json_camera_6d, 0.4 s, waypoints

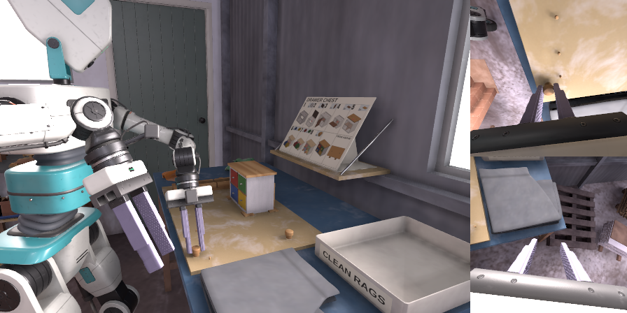R -129 168 462, 45 89 4, -5 7 -100, 55. L -110 255 752, 15 97 -18, 94 -9 34, 25. Base. Camera 448, 0 -98 -22
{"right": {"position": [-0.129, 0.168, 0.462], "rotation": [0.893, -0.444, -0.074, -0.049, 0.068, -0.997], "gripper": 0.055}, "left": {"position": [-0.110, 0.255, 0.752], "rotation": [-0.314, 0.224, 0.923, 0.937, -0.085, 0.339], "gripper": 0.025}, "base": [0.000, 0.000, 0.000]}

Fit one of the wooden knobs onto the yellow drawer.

{"right": {"position": [-0.129, 0.168, 0.462], "rotation": [0.893, -0.444, -0.074, -0.049, 0.068, -0.997], "gripper": 0.054}, "left": {"position": [-0.108, 0.236, 0.755], "rotation": [-0.281, 0.221, 0.934, 0.942, -0.126, 0.313], "gripper": 0.020}, "base": [0.000, 0.000, 0.000]}
